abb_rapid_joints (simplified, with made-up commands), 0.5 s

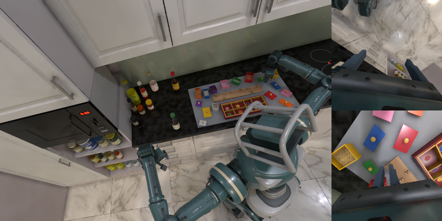R joints -19 95 27 96 95 -97 -25, 376 -515 89, 0 0 -100, -55 84 0, 14. L joints 5 111 14 108 116 -101 23, 336 421 205, 0 0 -100, 0 100 0, 110. Torso joints 269. Base. Camera -18 378 1118, 55 -17 -82, -57 -80 -21
T_ROB_R: MoveAbsJ [-19.1,94.6,27.0,95.8,95.3,-97.1,-25.1], v10, fine, tool0;
T_ROB_R: g_MoveTo 14.2;
T_ROB_L: MoveAbsJ [5.3,110.9,14.2,108.3,116.5,-100.9,22.6], v10, fine, tool0;
T_ROB_L: g_MoveTo 110.0;
Set_torso [269.2];
Set_base [0.0,0.0,0.0];

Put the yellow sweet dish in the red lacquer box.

T_ROB_R: MoveAbsJ [-26.0,97.9,29.8,80.8,96.6,-94.6,-1.5], v150, fine, tool0;
